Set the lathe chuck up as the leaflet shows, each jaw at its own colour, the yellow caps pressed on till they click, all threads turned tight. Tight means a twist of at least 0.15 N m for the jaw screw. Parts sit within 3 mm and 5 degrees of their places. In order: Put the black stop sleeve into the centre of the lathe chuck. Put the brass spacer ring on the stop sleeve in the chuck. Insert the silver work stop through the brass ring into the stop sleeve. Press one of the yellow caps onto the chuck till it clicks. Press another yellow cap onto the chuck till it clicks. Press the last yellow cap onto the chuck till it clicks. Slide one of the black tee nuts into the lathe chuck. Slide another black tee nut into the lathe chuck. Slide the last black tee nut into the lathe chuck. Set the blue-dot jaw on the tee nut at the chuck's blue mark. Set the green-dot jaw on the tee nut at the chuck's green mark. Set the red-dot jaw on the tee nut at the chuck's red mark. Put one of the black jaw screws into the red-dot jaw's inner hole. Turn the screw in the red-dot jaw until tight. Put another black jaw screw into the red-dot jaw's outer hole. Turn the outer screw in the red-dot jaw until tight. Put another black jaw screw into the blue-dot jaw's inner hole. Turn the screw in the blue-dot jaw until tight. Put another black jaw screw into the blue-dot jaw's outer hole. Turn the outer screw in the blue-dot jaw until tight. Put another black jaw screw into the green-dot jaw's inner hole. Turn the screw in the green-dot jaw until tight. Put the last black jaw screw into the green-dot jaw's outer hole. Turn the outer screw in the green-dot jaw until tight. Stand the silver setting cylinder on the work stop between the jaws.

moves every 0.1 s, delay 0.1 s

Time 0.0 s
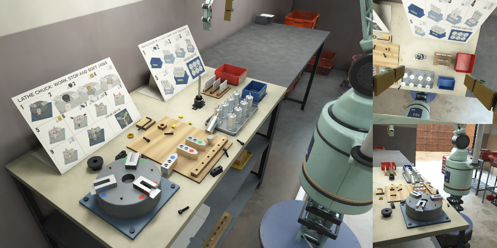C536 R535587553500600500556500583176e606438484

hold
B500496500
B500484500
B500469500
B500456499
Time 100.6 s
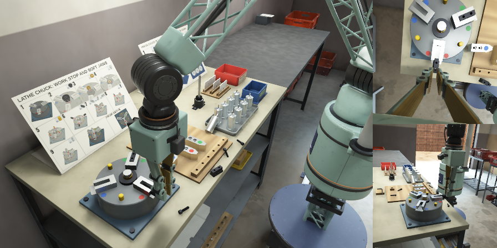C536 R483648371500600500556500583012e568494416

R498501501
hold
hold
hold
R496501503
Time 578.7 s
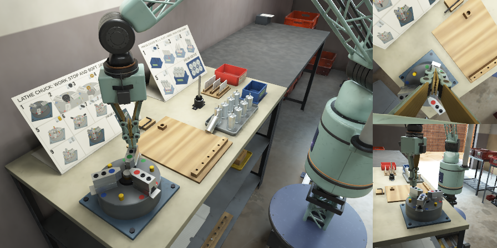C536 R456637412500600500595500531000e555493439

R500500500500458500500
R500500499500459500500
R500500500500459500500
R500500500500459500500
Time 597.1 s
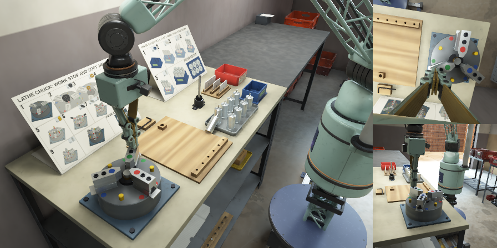C536 R456638412501600500458500409000e554494439

R500502499500474500500
R500505500500492500500
R500504500500514500500
R500504500500532500500
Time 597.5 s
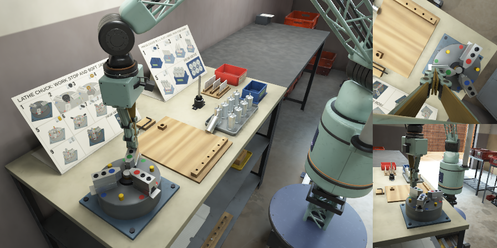C536 R456638412500600500472500404000e554494439

R500504500500541500500
R500504500500543500500
R500504500500543500500
R500504500500543500500
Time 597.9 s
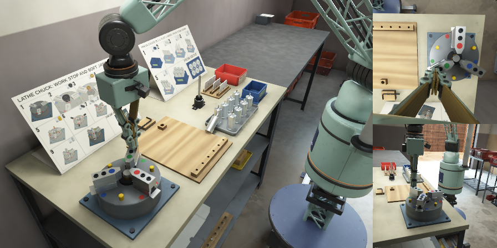C536 R456638412500600500423500436000e554494439

R500504500500543500500
R500504500500543500500
R500504500500542499500
R500504500500542500500
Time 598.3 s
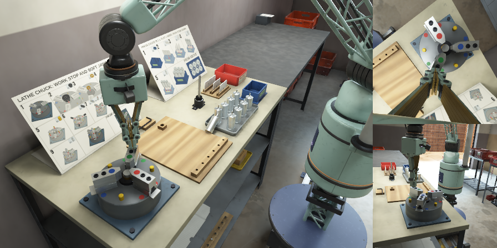C536 R456638412500600500400500491000e554494439

R501504500500543500500
R501504500500543500500
R500504500500543499500
R500505500500543499500
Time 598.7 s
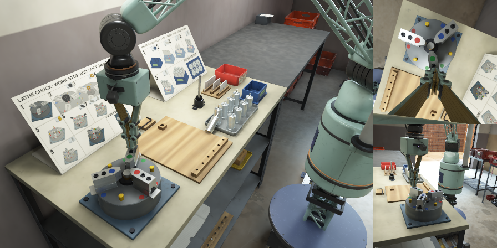C536 R456638412500600500413500550000e554494439

R500505500500543500500
R500505500500542500500
R500505500500542500500
R500505500500543499500
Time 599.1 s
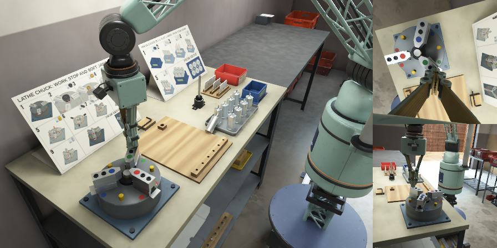C536 R456638412500600500457500590000e554494439

R500505500500543500500
R500505500500543500500
R500505500500543500500
R500505500500543500500
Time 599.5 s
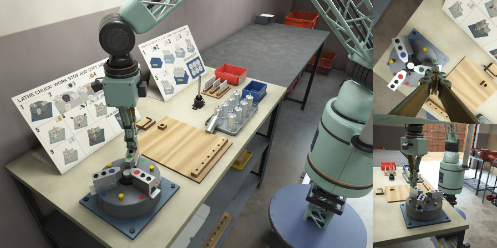C536 R456638412500600500517500598000e555494439

R500505500500543499500
R500505500500543500500
R500505500500542500500
R500505500500542500500
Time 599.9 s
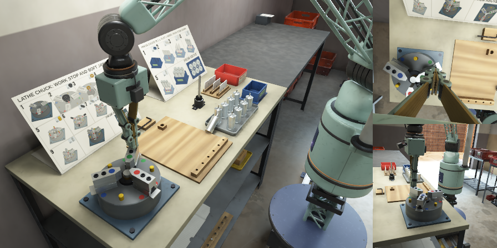C536 R456638412500600500571500571000e554494439

R500505500500543500500
R500505500500543500500
R500505500500543500500
R500505500500542500500
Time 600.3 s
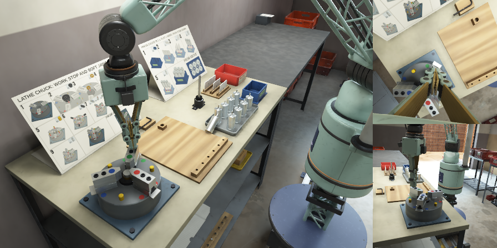C536 R456638412500600500598500517000e554494439

R500505500500543500500
R500505500500543500500
R500505500500543500500
R500505500500543500500
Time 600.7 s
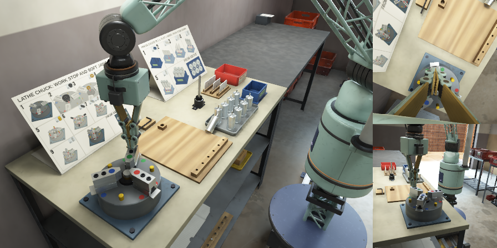C536 R456638412500600500591500458000e554494439

R500505500500542500500
R500505500500529500500
R500505500500513499500
R500505500500503500500
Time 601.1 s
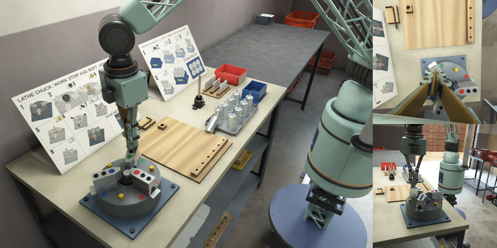C536 R456638412500600500567500425000e554494439

hold
hold
R500503500
R500500500500499500500
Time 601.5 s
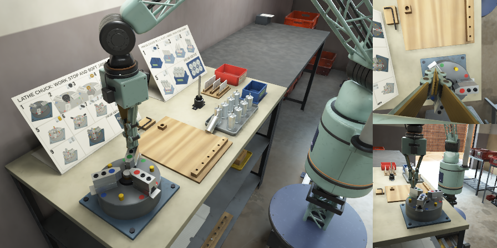C536 R456638412500600500567500425000e554494439

R500500500500487500500
R500500500500471500500
R500500500500461500500
R500500500500458500500
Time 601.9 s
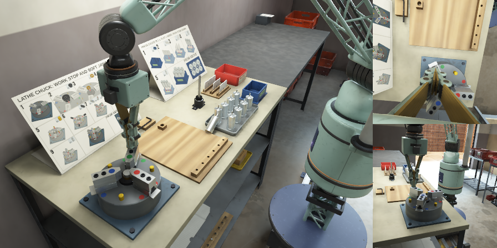C536 R456638412500600500588500453000e555494439

R500500500500458500500
R500500500500459500500
R500500500500459500500
R500500500500458500500
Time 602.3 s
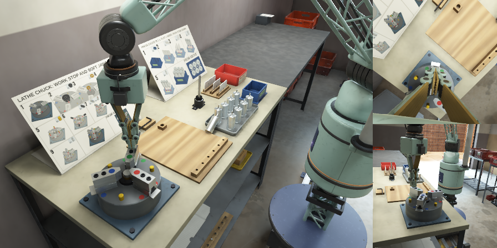C536 R456638412500600500599500512000e555494439

R500500500500458500500
R500500500500458500500
R500500500500459500500
R500500500500459500500
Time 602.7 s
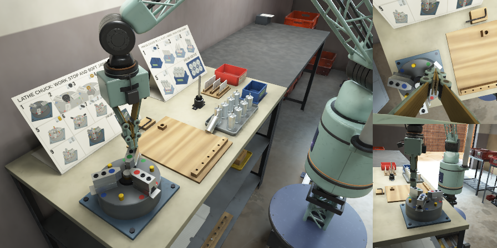C536 R456638412500600500574500567000e555494439

R500500500500459500500
R500500500500458500500
R500500500500458500500
R500500500500459500500
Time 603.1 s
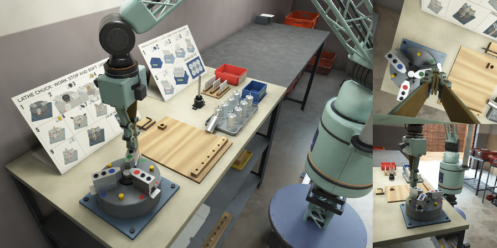C536 R456638412500600500522500598000e555494439

R500500500500459500500
R500500500500458500500
R500500500500458500500
R500500500500459500500
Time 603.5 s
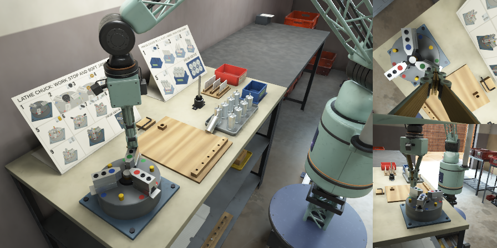C536 R456638412500600500462500593000e555494439

R500500500500458500500
R500500500500458500500
R500500500500459500500
R500500500500459500500
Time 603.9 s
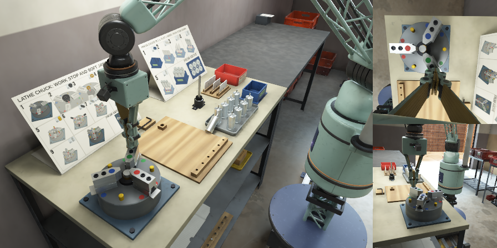C536 R456638412500600500416500554000e555494439

R500500500500459500500
R500500500500459500500
R500501500500458500500
R500500500500458500500
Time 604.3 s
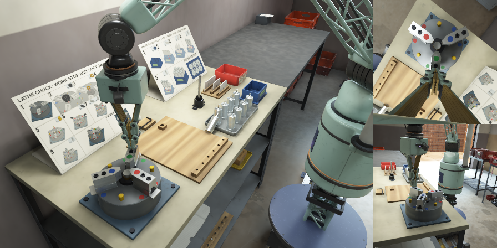C536 R456638412500600500400500496000e554494439

R500500500500458500500
R500500500500459500500
R500500500500459500500
R500500500500459500500
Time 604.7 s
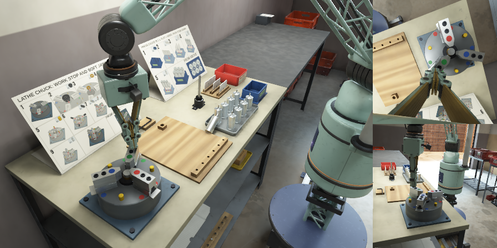C536 R456638412500600500420501440000e554494439

R500500500499458500500
R500500500499458500500
R500500500500459500500
R500502500500471500500
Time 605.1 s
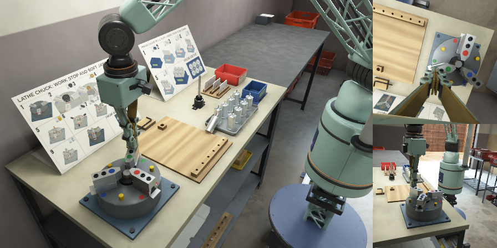C536 R456638412500600500469500405000e554494439

R500505500500488500500
R500505500500510500500
R500505500500529500500
R500505500500540500500
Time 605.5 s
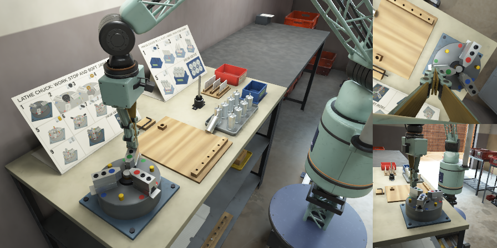C536 R456638412500600500463500407000e554494439

R500505500500542500500
R500505500500542500500
R500505500500543499500
R500505500500543499500
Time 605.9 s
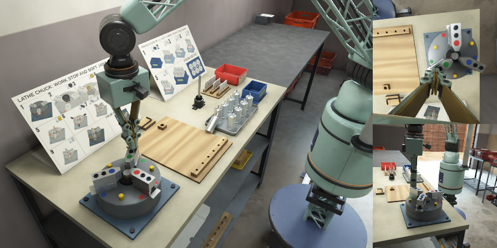C536 R456638412500600500416500445000e554494439

R500505500500543500500
R500505500500543500500
R500505500500543500500
R500505500500543499500
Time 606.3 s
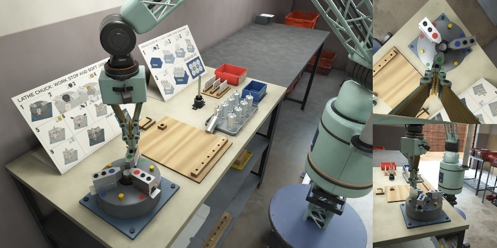C536 R456638412500600500400500503000e554494439

R501505500500542500500
R501505500500543500500
R500505500500543499500
R500505500500543499500
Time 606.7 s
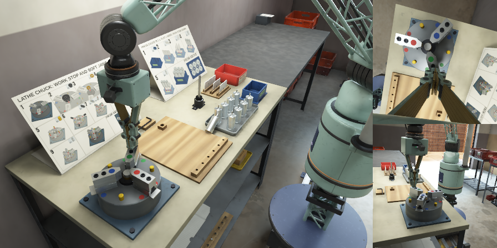C536 R456638412500600500420500560000e554494439

R500505500500542499500
R501505500500543500500
R500505500500543500500
R501505500500543500500
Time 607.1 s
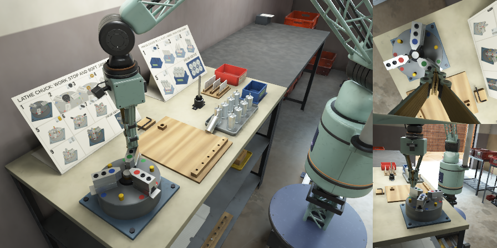C536 R456638412500600500469500595000e554494439

R500505500500543500500
R500505500500543499500
R500505500500542499500
R500505500500542500500
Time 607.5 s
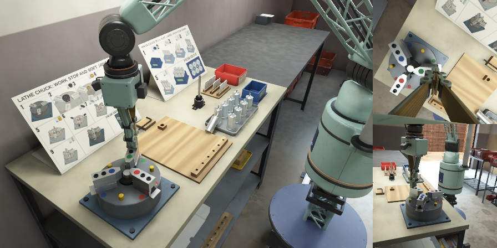C536 R456638412500600500528500596000e554494439

R501505500500543500500
R500505499500543500500
R500505500500543499500
R500505500500543500500
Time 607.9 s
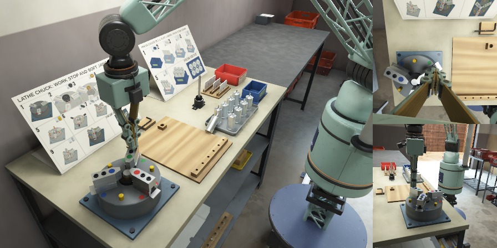C536 R456638412500600500578499562000e554494439

R500505500500543500500
R500505499500543500500
R500505499500543500500
R500505500500543500500
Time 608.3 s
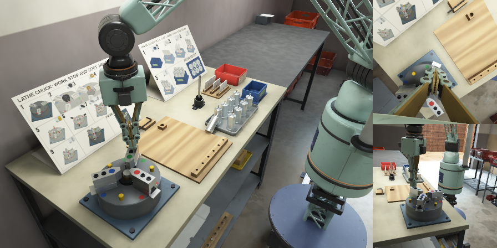C536 R456639412500600500600500506000e554494439

R500505500500542500500
R500505500500542500500
R500505500500543500500
R500505500500543500500
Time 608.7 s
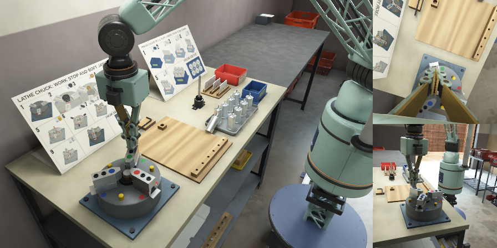C536 R456639412500600500585500448000e554494439

R500505500500532500500
R500505500500516500500
hold
hold
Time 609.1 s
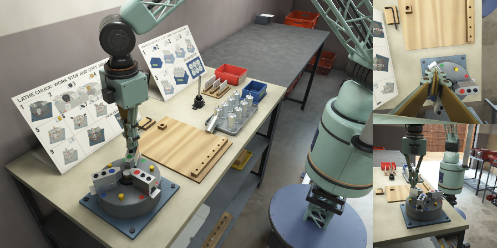C536 R456639412500600500567500426000e555494439

R500502500
R500500500500498500500
R500500500500483500500
R500500500500468500500
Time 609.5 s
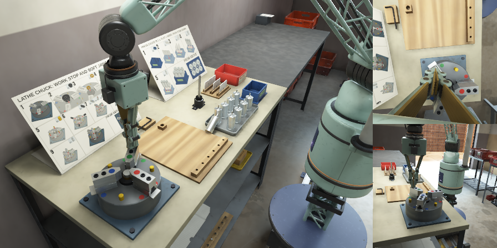C536 R456638412500600500574500432000e554494439

R500500500500460500500
R500500500500458500500
R500500500500458500500
R500500500500458500500
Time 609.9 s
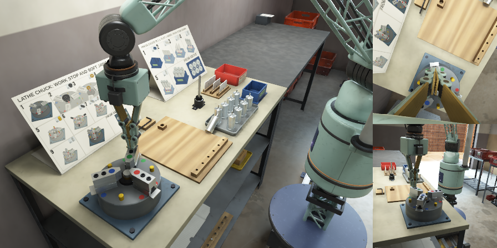C536 R456639412500600500599500486000e554494439

R500500500500459500500
R500500500500459500500
R500500500500459500500
R500500500500458500500
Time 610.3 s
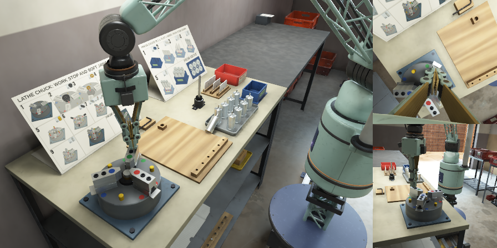C536 R456638412500600500590500545000e555494439

R500500500500458500500
R500500500500459500500
R500500500500459500500
R500500500500458500500
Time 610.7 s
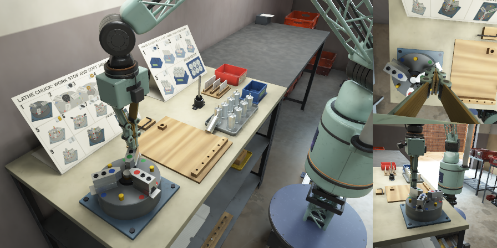C536 R456638412500600500548500588000e555494439

R500500500500458500500
R500500500500459500500
R500500500500459500500
R500500500500458500500
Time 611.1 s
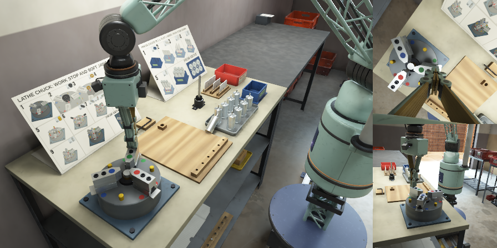C536 R456638412500600500489500599000e555494439

R500500500500458500500
R500500500500459500500
R500501500500459500500
R500501500500459500500
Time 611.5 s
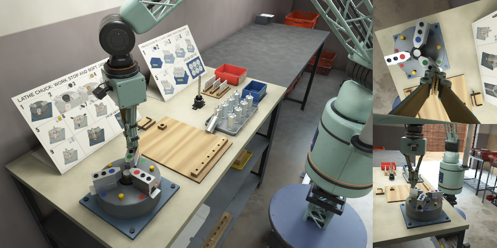C536 R456638412500600500434500575000e554494439

R500500500500458500500
R500500500500459500500
R500500500500459500500
R500500500500459500500
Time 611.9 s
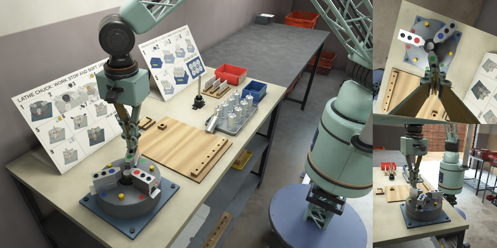C536 R456638412500600500403500524000e554494439

R500500500500458500500
R500500500500458500500
R500500500500458500500
R500500500500459500500
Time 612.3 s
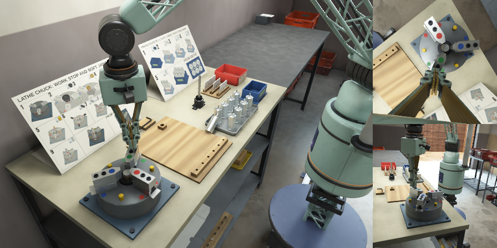C536 R456638412500600500407500463000e554494439

R500500500500459500500
R500500500500458500500
R500500500500458500500
R500500500499459500500
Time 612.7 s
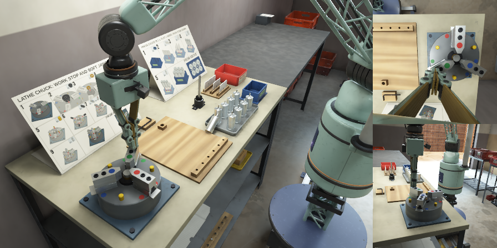C536 R456638412500600500445501417000e554494439

R500501500499461500500
R500503500500474500500
R500504500500491500500
R500505500500514500500
